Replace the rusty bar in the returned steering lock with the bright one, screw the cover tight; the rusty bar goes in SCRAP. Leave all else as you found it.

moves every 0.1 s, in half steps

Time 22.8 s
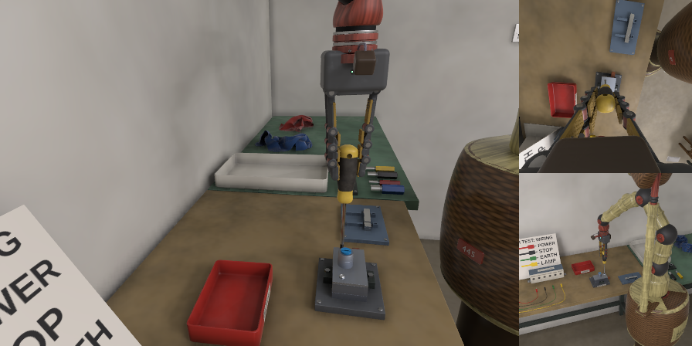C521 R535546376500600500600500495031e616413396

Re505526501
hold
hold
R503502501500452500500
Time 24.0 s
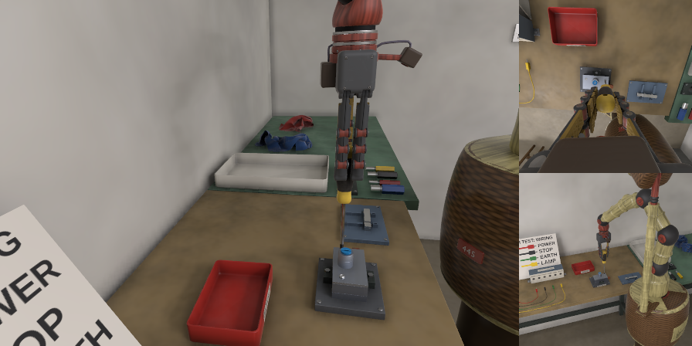C521 R535546376500600501499499600031e617415396

R501502502498380501500
R501502502498380501500
R501502502497380499500
R500502500499380498500
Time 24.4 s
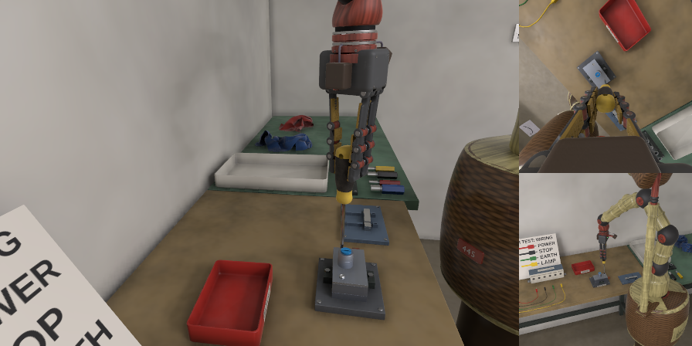C521 R535546376500600501424500564031e616415396

R502502499500380500500
R503502501498380501500
R504502502497380499500
R501502502497380499500
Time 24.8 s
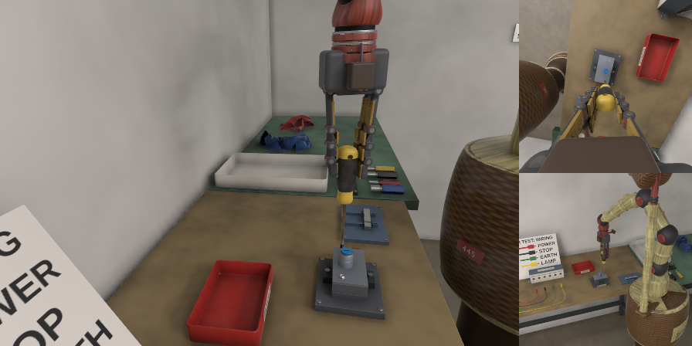C521 R535546376500600501401500484031e616414396

R503502501499380498500
R503502501500380500500
R503502501498380501500
R504502502498380501500
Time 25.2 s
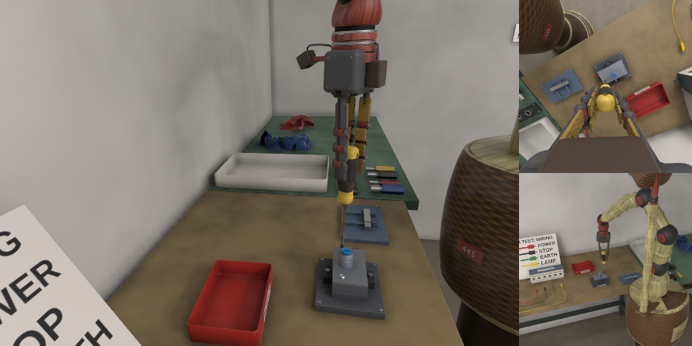C521 R535546376500600501448501414031e616414396

R504500502497388499500
R503494501500428500500
R503486501500478500500
R501486502498542501500
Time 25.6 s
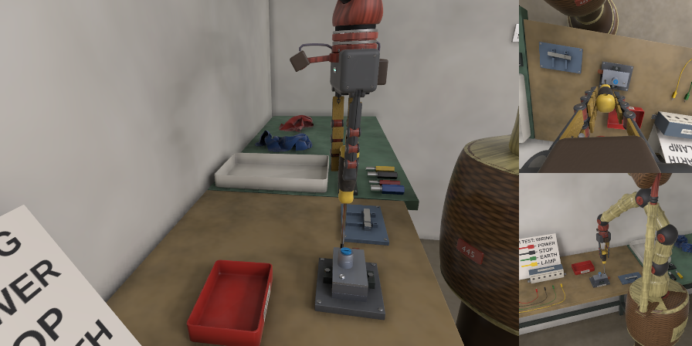C521 R535545376500600501497501400031e617414396

R502490503498592501500
R502496503500614500500
R501496502500616500500
R501498502500616500500
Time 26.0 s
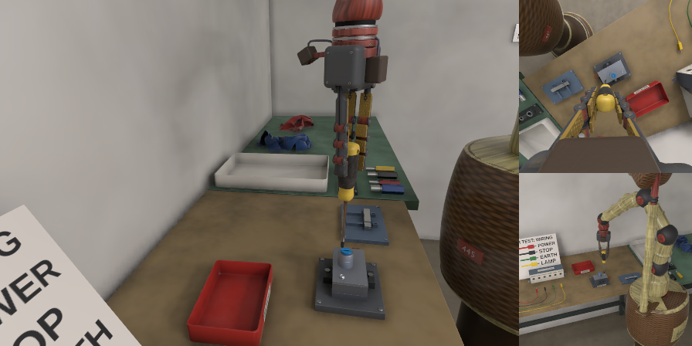C521 R535544376500600500430500429031e617413396

R502498503500618500500
R502496503500618500500
R502496503501618502500
R502496503501618502500
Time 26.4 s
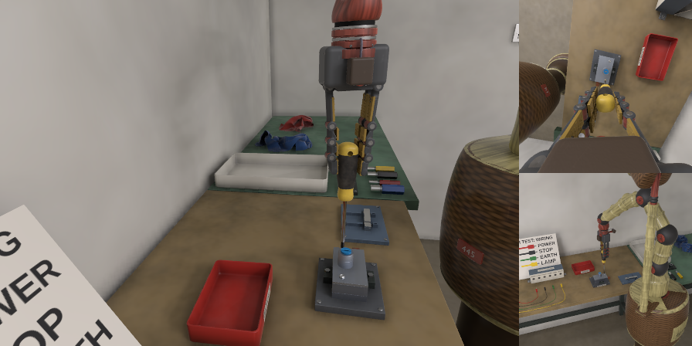C521 R535544376500600500400500507031e617413396

R501496502500618500500
R501496502498618501500
R501496502500618500500
R502496503500618500500
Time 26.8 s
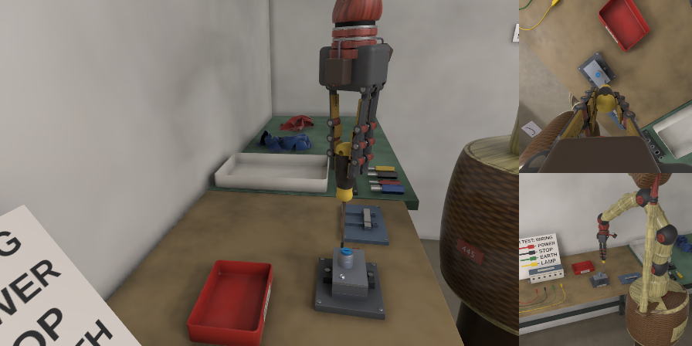C521 R535544376500600500441500580031e617413396

R502496503500616500500
R504498502499618503500
R503496501501618502500
R503496501500618500500
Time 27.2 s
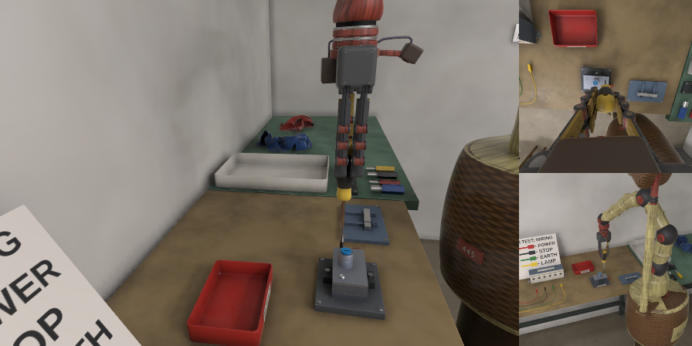C521 R535544376500600500522500597031e617413396

R501496502500618500500
R502498503498618501500
R502498503499618503500
R504496502501618502500
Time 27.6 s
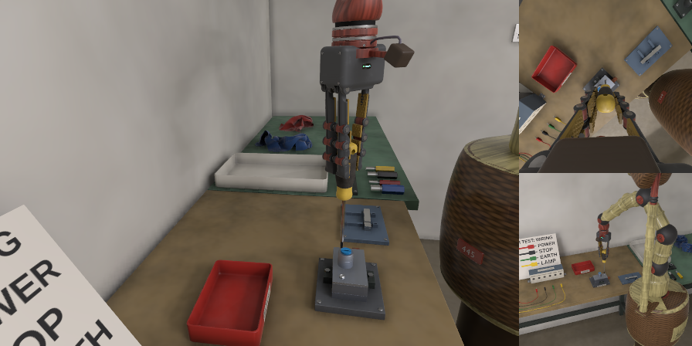C521 R535544376500600500589500546031e617413396

R503498501500610500500
R501506502500570500500
R501512502
R501508502
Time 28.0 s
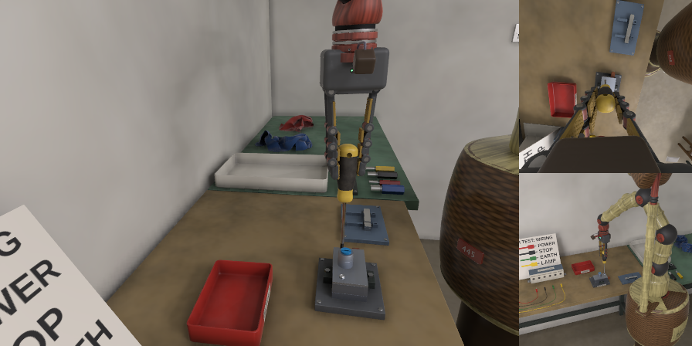C521 R535546376500600501600500495031e616413396

R502502503498500501500
hold
hold
R503502501500452500500
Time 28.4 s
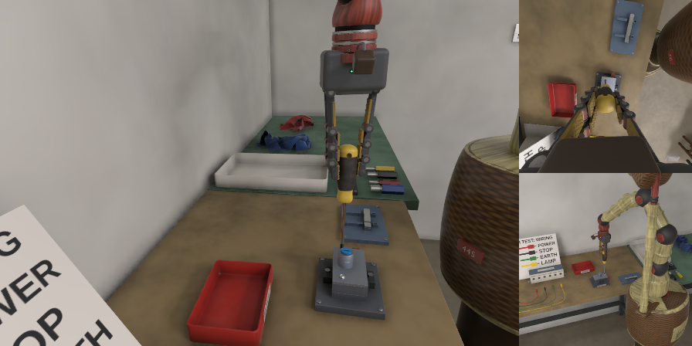C521 R535546376500600500600500495031e616413396

R503502501500402500500
R502502503500382500500
R502502503498380501500
R502502503498380501500
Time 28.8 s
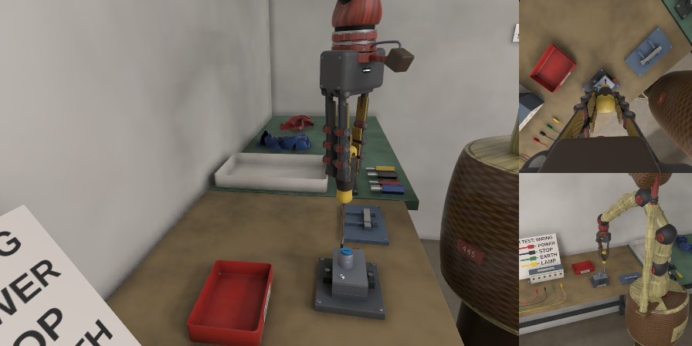C521 R535546376500600501582499557031e615413396

R501502502500380500500
R501502502500380500500
R501502502498380501500
R501502502498380501500
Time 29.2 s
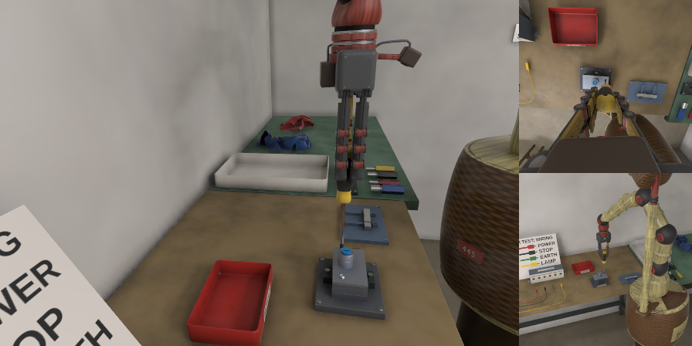C521 R535546376500600501499499600031e615413395

R501502502498380501500
R501502502498380501500
R501502502498380501500
R500502500500380500500
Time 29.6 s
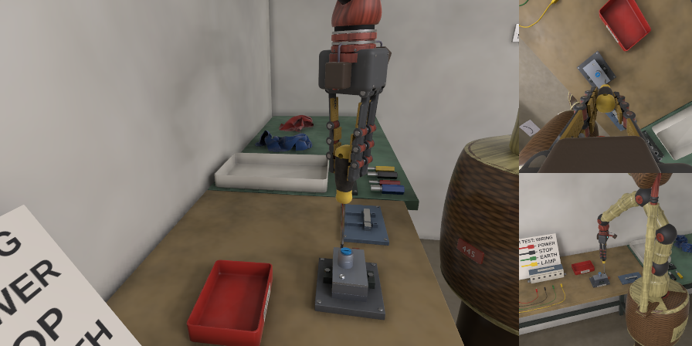C521 R535546376500600500423500564031e615413396

R502502499500380500500
R503502501498380501500
R503502501497380499500
R503502501497380499500
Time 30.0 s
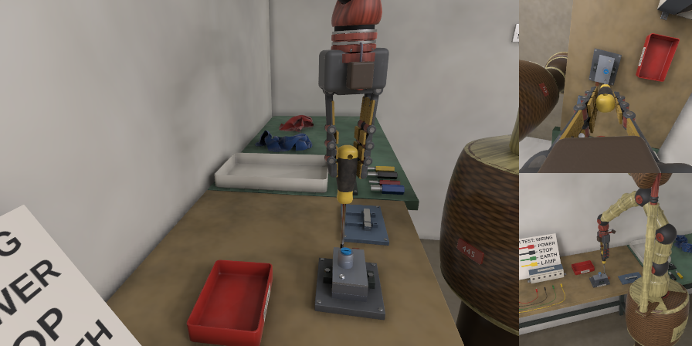C521 R535546376500600501401500484031e615413395

R503502501498380501500
R503502501498380501500
R503502501498380501500
R503502501500380500500
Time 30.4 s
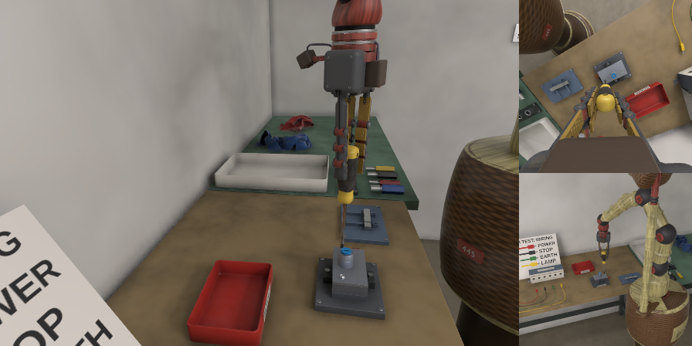C521 R535546376500600501448501414031e615413395

R503500501498388501500
R504494502498428501500
R504486502498480501500
R501486502498542501500
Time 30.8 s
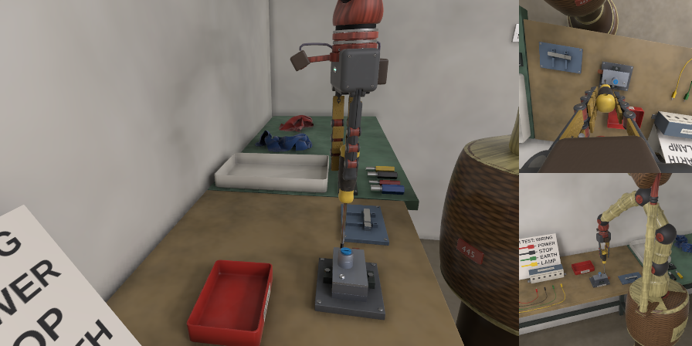C521 R535545376500600500497500400031e616412396

R501490502498590501500
R502496503500612500500e496508500
R501496502500618500500
R501496502500618500500
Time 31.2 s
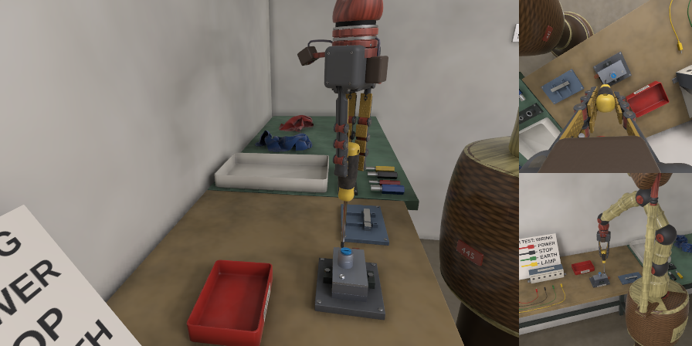C521 R535544376500600500430500429031e617413396

R499494503500618500500
R502498503500618500500
R502498503500618500500
R502496503501616502500
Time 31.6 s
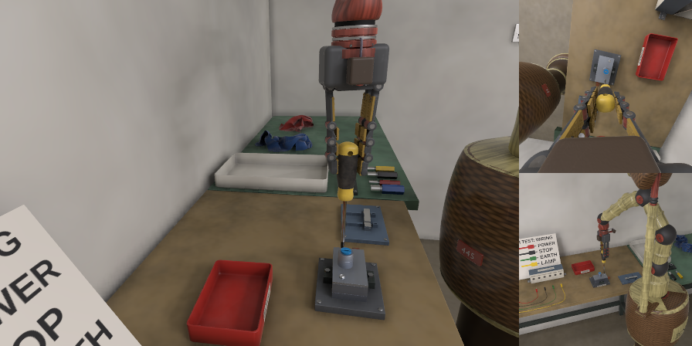C521 R535544376500600500400500507031e616413396

R502496503501616502500
R501496502500618500500
R501498502498618501500
R502498503498618501500
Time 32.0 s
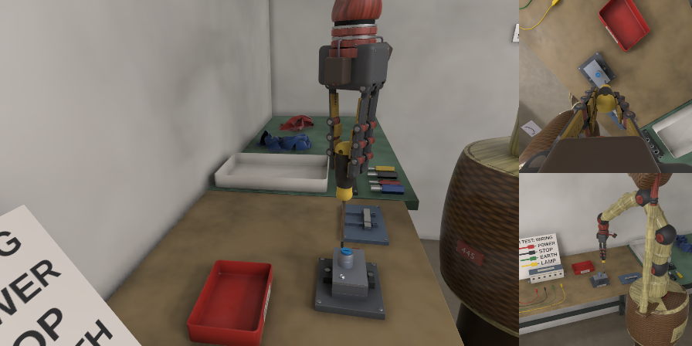C521 R535544376500600500440500580031e616412396

R504496502500618500500
R504496502500618500500
R502496503500618500500
R502498503500618500500
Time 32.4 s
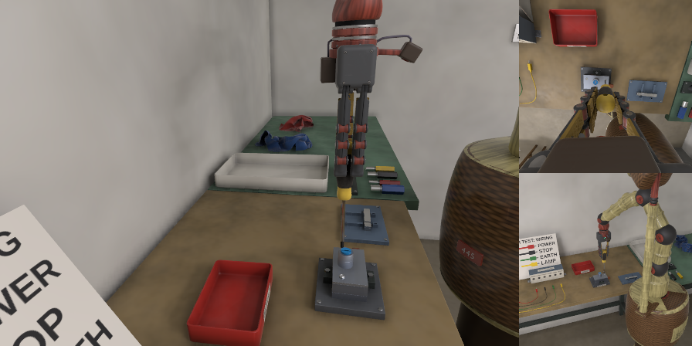C521 R535544376500600500522500598031e616412396

R501496502501618502500
R503498501501618502500
R503496501499618503500
R504496502498618501500
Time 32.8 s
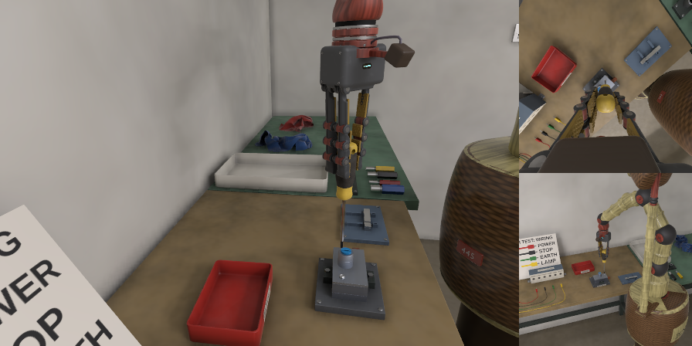C521 R535544376500600500589500546031e617412396

R504498502498610501500
R501506502500570500500
R501512502500526500500
hold
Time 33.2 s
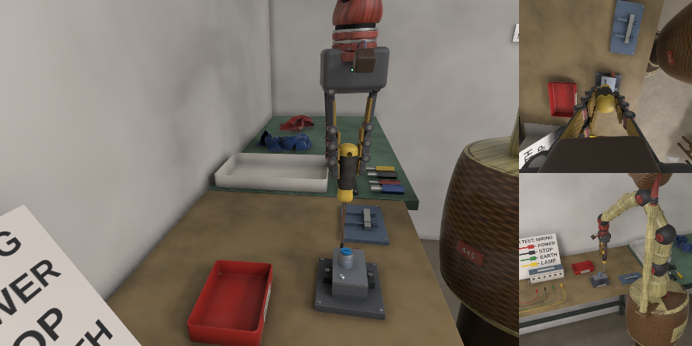C521 R535545376500600500600500496031e615413396

hold
R504502502
hold
R501502502500492500500
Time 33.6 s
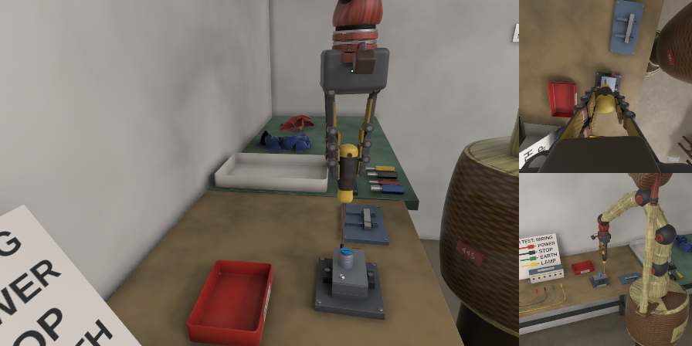C521 R535546376500600500600500495031e616413396

R501502502500452500500
R504502502500408500500
R504502502498384501500
R502502503498380501500
